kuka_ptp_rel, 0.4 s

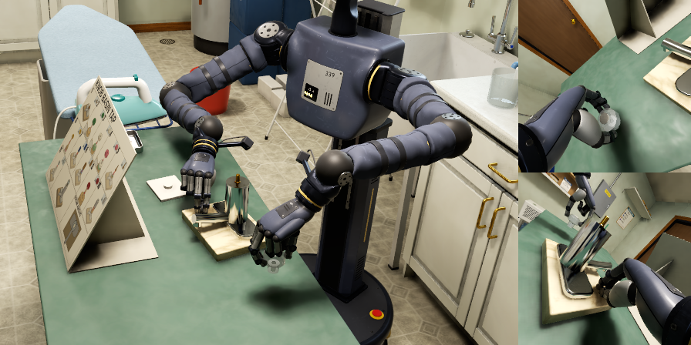R joints 59 27 -70 102 22 -43 46, 604 47 36, 41 32 -85, 67 53 52, 0, tips 16 48 122, 25 53 126, 6 51 126, -10 42 58, -22 42 53. L joints 101 51 -102 70 104 -53 -10, 675 333 92, 0 0 -100, -90 44 0, 41, tips 15 -15 125, 24 -72 125, 6 -71 125, -10 -41 61, -21 -40 55. Torso joints 629. Camera 1540 1027 919, -66 -57 -50, -68 73 6

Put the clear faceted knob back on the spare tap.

L: PTP_REL {A1 3.19, A2 -1.49, A3 3.94, A4 5.08, A5 7.22, A6 -7.43, A7 -10.79}
L: GRIP(26.2)
L: SET_ring({ring_x 0.1, ring_y -0.9, ring_z -2.9})
L: SET_little({little_x -0.1, little_y -0.5, little_z -1.0})
